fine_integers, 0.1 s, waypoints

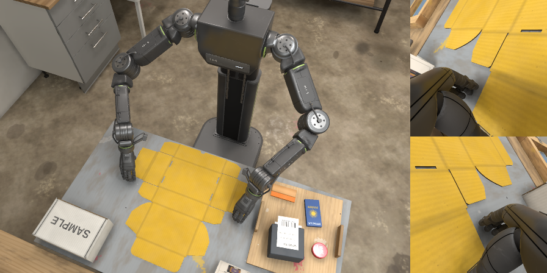R 606 -251 878, -10 -11 -99, 90 42 -13, 81, tips 13 -10 103, 18 89 104, 4 89 105, -11 90 102, -24 88 86. L 603 250 878, -10 10 -99, -90 41 14, 81, tips 13 10 103, 18 -89 104, 3 -89 105, -11 -90 102, -24 -88 86. Base. Camera 1042 275 2109, -49 -20 -85, -37 93 -1
60610,-25114,87808,-16602,-26283,2238,8060,1269,-1040,10329,1772,8901,10426,359,8867,10512,-1051,8995,10216,-2366,8788,8574,60343,25020,87838,16684,-26149,-2248,8060,1266,1034,10330,1773,-8903,10426,340,-8902,10512,-1054,-9011,10210,-2366,-8788,8573,0,0,0

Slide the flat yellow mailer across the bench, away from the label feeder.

60083,-25195,87595,-16539,-26316,2252,8060,1252,-1034,10329,1776,8898,10428,364,9067,10515,-1056,8989,10218,-2367,8783,8577,59825,25068,87633,16663,-26122,-2315,8060,1266,1034,10330,1773,-8903,10426,335,-8953,10525,-1054,-9011,10210,-2366,-8788,8574,-13,-73,1
